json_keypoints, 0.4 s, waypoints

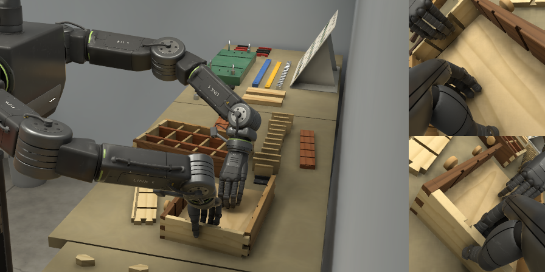R 576 -171 39, 0 -1 -100, -4 100 -1, 5, tips 13 27 104, 18 46 106, 5 45 105, -10 44 102, -23 41 91. L 603 25 24, 1 7 -100, 5 100 7, 50, tips 13 -8 105, 18 -70 105, 3 -70 105, -11 -71 102, -23 -73 91. Base. Camera 830 -1276 720, -20 90 -38, 97 24 4
{"right": {"points": [576.0, -169.2, 158.6, 576.5, -183.6, 38.8, 575.6, -158.3, 38.5], "thumb": [13.1, 27.2, 104.2], "index": [17.5, 45.9, 105.5], "middle": [5.0, 44.5, 104.9], "ring": [-10.0, 43.7, 102.3], "little": [-22.6, 40.8, 91.0]}, "left": {"points": [602.1, 17.1, 143.8, 605.1, 59.7, 26.4, 601.4, -9.6, 21.7], "thumb": [12.7, -8.1, 104.5], "index": [17.7, -70.2, 105.4], "middle": [3.2, -70.3, 105.3], "ring": [-10.6, -71.3, 102.1], "little": [-23.0, -73.1, 91.3]}, "base": [0.0, 0.0, 0.000]}

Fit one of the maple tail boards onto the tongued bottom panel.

{"right": {"points": [573.7, -168.5, 158.7, 574.2, -180.3, 38.9, 573.4, -160.3, 38.6], "thumb": [10.9, 66.4, 80.9], "index": [15.7, 19.7, 90.4], "middle": [4.0, 31.6, 97.9], "ring": [-10.0, 41.8, 101.3], "little": [-21.0, 39.4, 90.3]}, "left": {"points": [602.0, 16.1, 138.2, 604.8, 61.7, 21.5, 600.9, -10.2, 15.7], "thumb": [12.8, -7.9, 104.5], "index": [17.0, -75.1, 105.4], "middle": [4.1, -71.3, 106.3], "ring": [-10.7, -71.5, 102.1]}, "base": [-0.1, 0.1, 0.000]}
